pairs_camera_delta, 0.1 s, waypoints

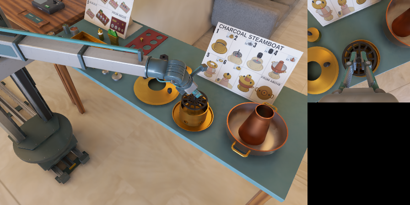R 191 -43 1030, 49 31 81, 50 67 -56, 11. Base. Camera 936, -3 -63 -78

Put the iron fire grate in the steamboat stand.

position x=-2 y=+16 z=+0 rotation rx=-0.1 ry=+0.0 rz=+0.0 grip=-11
